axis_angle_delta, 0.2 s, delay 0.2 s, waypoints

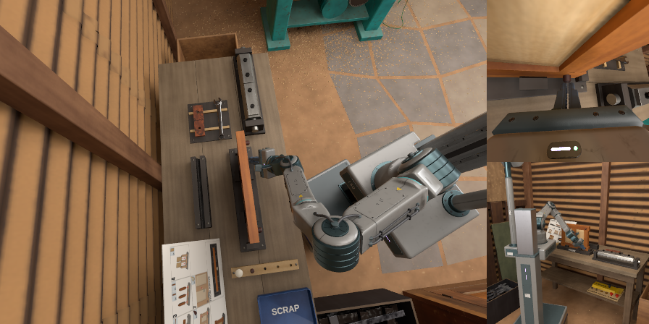R 423 -348 66, 35 -59 -73, -32 -81 49, 3. Base. Camera 602 -89 1072, -14 -26 -96, -88 48 0

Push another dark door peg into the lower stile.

position: 0.3 -0.2 0.0; rotation: 0.34 0.94 0.06 0.4; gripper: 0.7
base: 0.0 0.0 0.0
